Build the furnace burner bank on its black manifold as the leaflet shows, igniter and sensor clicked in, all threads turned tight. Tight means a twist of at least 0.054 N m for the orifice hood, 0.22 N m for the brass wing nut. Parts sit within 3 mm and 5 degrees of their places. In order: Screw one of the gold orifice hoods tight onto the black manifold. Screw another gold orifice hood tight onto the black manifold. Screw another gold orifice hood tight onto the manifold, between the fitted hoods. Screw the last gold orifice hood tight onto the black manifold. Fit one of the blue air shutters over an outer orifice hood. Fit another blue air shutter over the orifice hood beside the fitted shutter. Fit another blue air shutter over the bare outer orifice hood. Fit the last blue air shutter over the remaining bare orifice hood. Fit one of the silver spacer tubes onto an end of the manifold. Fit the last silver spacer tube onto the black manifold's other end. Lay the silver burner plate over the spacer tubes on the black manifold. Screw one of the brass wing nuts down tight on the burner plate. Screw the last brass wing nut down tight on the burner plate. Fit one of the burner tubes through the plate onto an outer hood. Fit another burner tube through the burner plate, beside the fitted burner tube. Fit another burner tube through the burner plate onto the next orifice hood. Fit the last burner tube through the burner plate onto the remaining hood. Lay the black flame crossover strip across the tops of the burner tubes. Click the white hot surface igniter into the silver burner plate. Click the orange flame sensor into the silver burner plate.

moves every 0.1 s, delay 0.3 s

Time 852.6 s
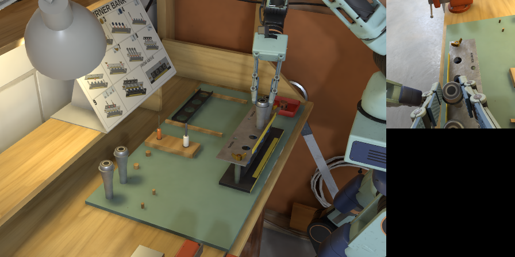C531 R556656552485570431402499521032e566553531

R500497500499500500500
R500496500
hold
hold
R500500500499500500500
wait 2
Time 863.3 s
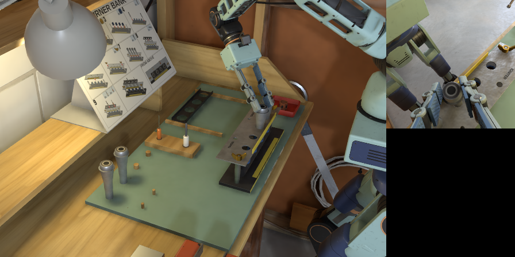C531 R555661552538569439416499446032e557564527

hold
hold
R497494505
R494489509
R494488510
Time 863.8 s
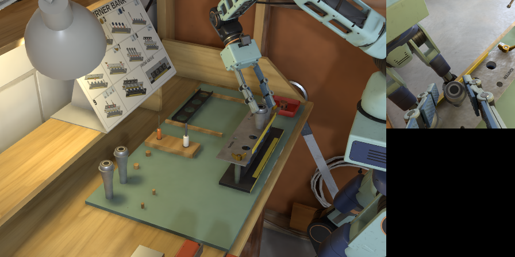C531 R555661552538569439416499446047e557564527

R494490508501500499500
R489488501501501500500
R481487493502503501500
R467489485504505502500
R456494480506506503500
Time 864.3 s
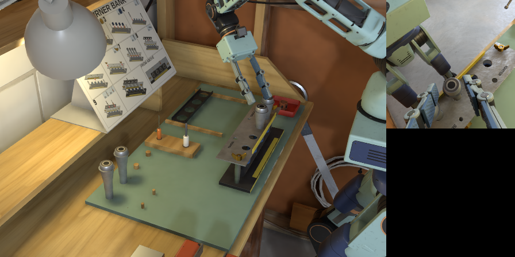C531 R552656556539570440416500446047e558563529

R449498478506507504500
R449500477506508504500
R448501477506508503500
R448502477507508503500e494510483
R448502477507508503500
